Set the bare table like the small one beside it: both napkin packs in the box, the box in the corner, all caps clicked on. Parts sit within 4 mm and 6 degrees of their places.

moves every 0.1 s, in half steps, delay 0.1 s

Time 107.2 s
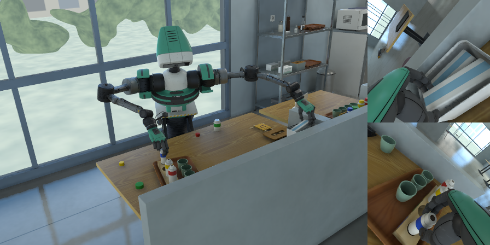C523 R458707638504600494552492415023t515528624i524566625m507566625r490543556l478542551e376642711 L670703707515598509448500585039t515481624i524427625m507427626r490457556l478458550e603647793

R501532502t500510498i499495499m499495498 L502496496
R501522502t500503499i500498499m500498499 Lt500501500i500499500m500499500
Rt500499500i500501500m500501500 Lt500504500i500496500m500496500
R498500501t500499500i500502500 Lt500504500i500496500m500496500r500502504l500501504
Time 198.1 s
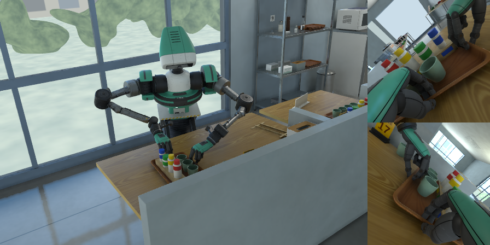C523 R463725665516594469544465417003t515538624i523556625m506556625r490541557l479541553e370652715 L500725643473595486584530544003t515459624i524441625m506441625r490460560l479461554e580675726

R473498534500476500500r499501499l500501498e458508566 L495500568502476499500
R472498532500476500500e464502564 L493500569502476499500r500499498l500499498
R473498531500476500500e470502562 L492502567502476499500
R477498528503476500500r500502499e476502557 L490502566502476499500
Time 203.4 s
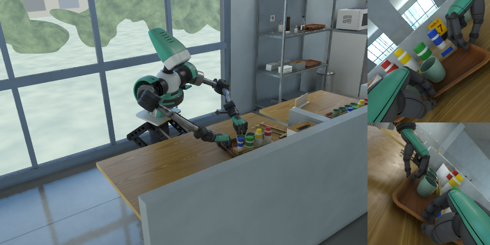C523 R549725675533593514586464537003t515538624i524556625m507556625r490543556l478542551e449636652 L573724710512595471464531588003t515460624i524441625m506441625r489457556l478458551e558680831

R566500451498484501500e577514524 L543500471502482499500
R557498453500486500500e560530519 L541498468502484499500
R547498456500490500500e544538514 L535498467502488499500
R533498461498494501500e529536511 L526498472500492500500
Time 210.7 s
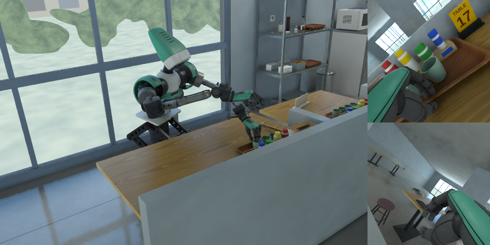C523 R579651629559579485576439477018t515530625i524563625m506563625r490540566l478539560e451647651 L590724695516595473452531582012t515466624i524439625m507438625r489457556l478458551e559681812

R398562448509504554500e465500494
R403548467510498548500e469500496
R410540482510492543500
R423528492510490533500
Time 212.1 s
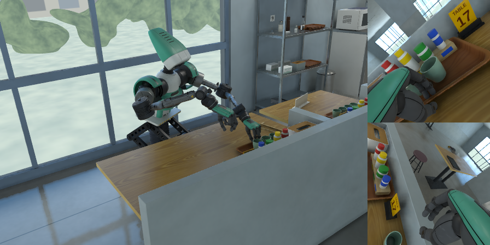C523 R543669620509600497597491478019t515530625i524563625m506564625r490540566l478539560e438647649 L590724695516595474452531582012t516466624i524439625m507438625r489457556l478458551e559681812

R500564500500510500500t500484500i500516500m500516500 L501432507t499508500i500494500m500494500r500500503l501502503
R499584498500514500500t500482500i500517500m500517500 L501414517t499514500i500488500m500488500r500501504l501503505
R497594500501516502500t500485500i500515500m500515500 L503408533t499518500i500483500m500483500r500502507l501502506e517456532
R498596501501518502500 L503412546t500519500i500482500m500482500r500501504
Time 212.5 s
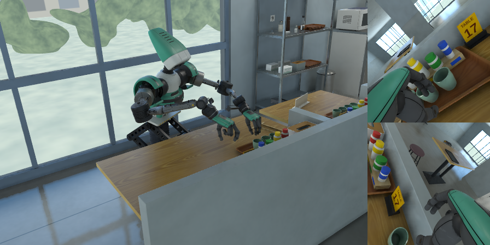C523 R542684619508600497595492470056t515511625i524583626m506583625r490540566l478539560e435651649 L590708697517595473452532582031t515476624i524430625m507430625r490458560l478460554e561677814

R498594501500516500500 L505416555t500517500i500484500m500484500r500499503l500500504
R498594501500516500500 L506420559r500500502l500500502
R500578500500514500500 L506420559i500495500r500500502l500500502
R500560500500510500500 L506420559l501500501
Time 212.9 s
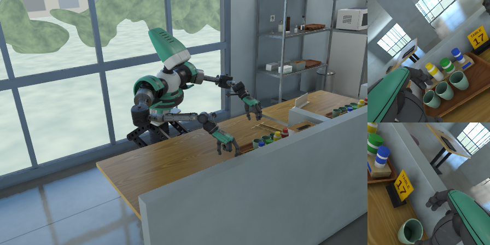C523 R542705619506600496591493458070t515505625i524589626m506589625r490540566l478539560e434656650 L591690709517595473452532582068t515494624i524412625m507412625r490459564l478461559e563668825

R500534500500506500500 L506422559r500501501e500460548
L504428560
R498500501 L505452552r500501501
L504486540
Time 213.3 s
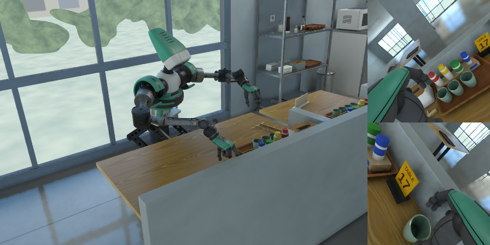C523 R542711619506600496589493455070t515505625i524589626m506589625r490540566l478539560e434659650 L592674722517595473452532582069t515496624i524411625m507411625r490460565l479461559e563660835

L503518526
L503538513
L501532504
L498514501
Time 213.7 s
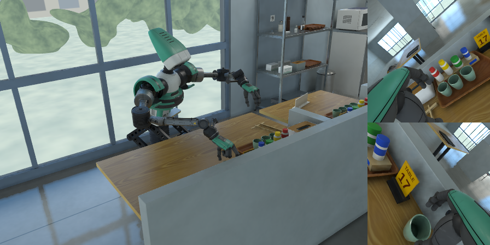C523 R542711619506600496589493455070t515505625i524589626m506589625r490540566l478539560e434659650 L593679727517595474452531582069t515496624i524411625m507411625r490460566l479461559e561661842

hold
hold
R499516498500502500500
R498534497
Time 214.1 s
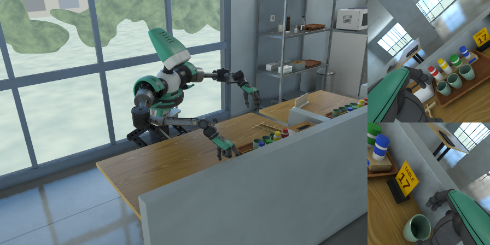C523 R542711619507600496589492455070t515505625i524589626m506589625r490540566l478539560e434659650 L592680727517595474452531582069t515496624i524411625m507411625r490460566l479461559e561661842

R499542498e506506501
R500536500
R500520500
hold
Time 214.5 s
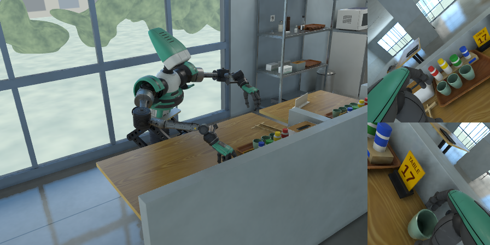C523 R541719619506600496589493454070t515505625i524589626m506589625r490540566l478539560e435660650 L593680727517595474452531582069t515496624i524411625m507411625r490460566l479461559e561661842

hold
Rt500501500i500498500m500497500
Rt500503500i500496500m500495500
Ri500496500m500495500
Rt500503500i500495500m500495500
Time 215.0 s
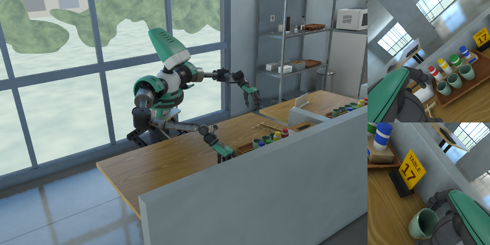C523 R542720619506600496589493454065t515506625i524586626m506586625r490540566l478539560e435660650 L593680727517595474452531582069t515496624i524411625m507411625r490460566l479461559e561661842

Rt500503500i500495500m500495500
Rt500503500i500495500m500495500
Rt500503500i500495500m500495500
Rt500504500i500495500m500495500
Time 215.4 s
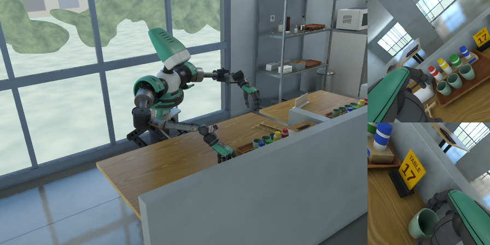C523 R542720619506600496589493454056t515510625i524581626m506580625r490540566l478539560e435660650 L593680727517595474452531582069t515496624i524411625m507411625r490460566l479461559e561661842

Ri500495500m500495500
Rt500504500i500495500m500495500
Rt500504500i500494500m500495500
Rt500502500i500499500m500499500
Rt501508499i499497499m500498499r500500499l500501498
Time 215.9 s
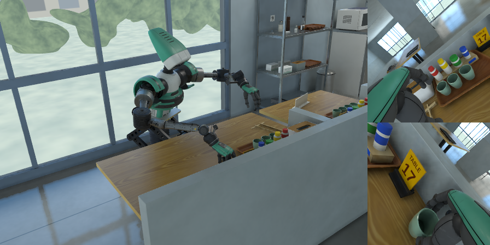C523 R542720619506600496589493454047t515512625i524574626m506574625r490540566l478539560e435660650 L593680727517595474452531582069t515496624i524411625m507411625r490460566l479461559e561661842

Rt501514498i499495499m500496498r500500497l501500497
R500494500t501516498i499493499m500494498l501501497
R500472500t501516498i499491499m500492498r500500497l501501497
R500442503r500500497
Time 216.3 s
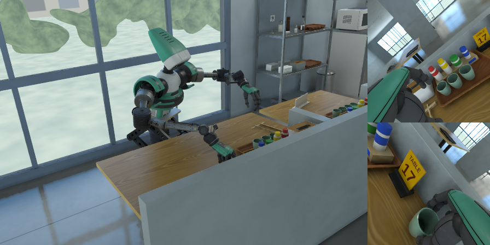C523 R542719619506600496589493454046t515514624i524575626m506574625r490540563l479540557e435660650 L593680727517595474452531582069t515496624i524411625m507411625r490460566l479461559e561661842

R505416509l500500498
R512404519r500500497l500500498
R528416539
R545438561t500516498r500501497l500501498e537480499
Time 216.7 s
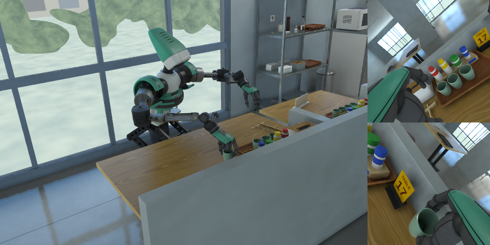C523 R544701622507600496589492454045t515514624i523574626m506573625r490540560l479540554e434657650 L592680727517595474452531582069t515496624i524411625m507411625r490460566l479461559e561661842

R556472575
R561502582
R563526580r500501498l500501498
R562536579
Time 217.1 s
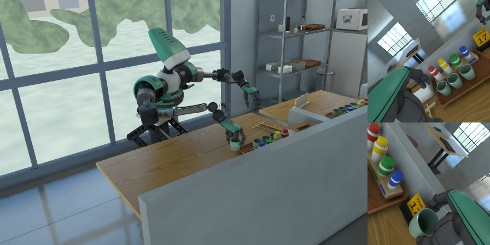C523 R556697638506600496589493454045t515514624i523574626m506574625r490541558l478541552e444655650 L593680727517595474452531582069t515496624i524411625m507411625r490460566l479461559e561661842

R560542580e564514516
R560540580r499502499
R559538578
R556538575
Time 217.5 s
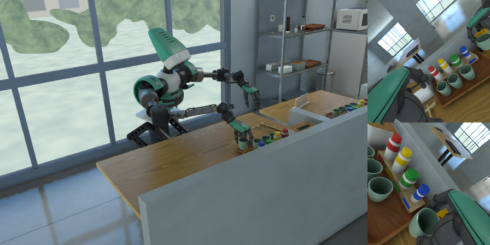C523 R569706656506600496589493454045t515514624i523574626m506574625r490542556l478542551e458658654 L593680727517595474452531582069t515496624i524411625m507411625r490460566l479461559e561661842

R546530563
R533522545
R517512525e521500511
hold
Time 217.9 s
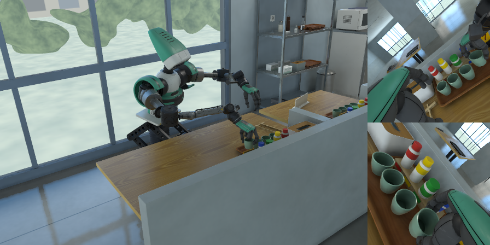C523 R578713668506600496589493454045t515514624i523574626m506574625r490543556l478542551e470663659 L593680727517595474452531582069t515496624i524411625m507411625r490460566l479461559e561661842

R500496500500500500500
hold
R500500500
R499512498502500499500
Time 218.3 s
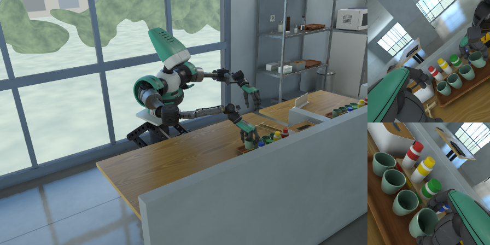C523 R579712668506600496589493454045t515514624i523574626m506574625r490543556l478542551e471662660 L593680727517595474452531582069t515496624i524411625m507411625r490460566l479461559e561661842

R499524498505498496500
R499530498
R499528498t501512499i500494499m500495499
R500518500t500504500i500498500m500498500
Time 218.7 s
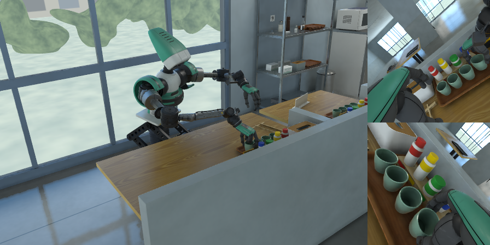C523 R579718668507600498589493455045t515514624i524574626m506574625r490543556l478542551e470664660 L593680727517595474452531582069t515496624i524411625m507411625r490460566l479461559e561661842

Rt500499500i500501500m500501500
Rt500499500i500502500
Rt500499500i500502500m500502500
Rt500498500i500502500m500502500
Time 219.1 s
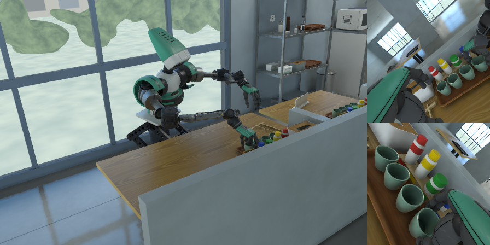C523 R579719668507600498589493455049t514512625i524576626m506575625r490543556l478542551e470665660 L593680727517595474452531582069t515496624i524411625m507411625r490460566l479461559e561661842

Rt500495500i500507500m500507500r500499501l500499501
Rt501494500i500510500m500510500r500499502
Rt501497500i500508500m500508500r500498506l501498505
Rr500499504l501499503
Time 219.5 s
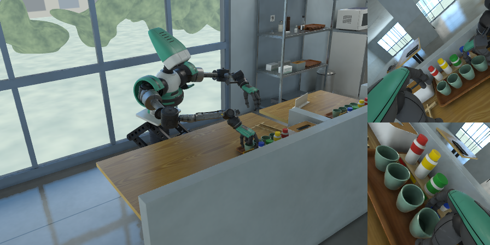C523 R579719668507600498589493455062t515507625i524584626m506583625r490542557l478541552e470665660 L593680727517595474452531582069t515496624i524411625m507411625r490460566l479461559e561661842

R500496500t500501500l501499506
R497476500r500498503
R492454496t500497500i500503500m500504500r500498504l500499504
R475436491l500500502
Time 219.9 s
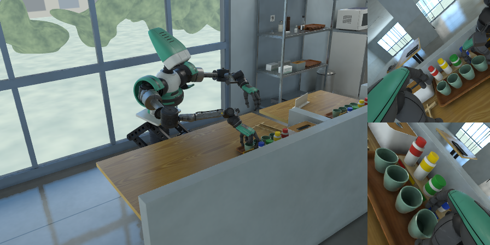C523 R578716668508600498589492455064t515507625i524586626m506586625r490540562l479539558e469665660 L593680727517595474452531582069t515496624i524411625m507411625r490460566l479461559e561661842

R458426485r500500502e463466476
R446428479r500501501
R438434475501500502500r500501501
R435436475r500501501 L500500500
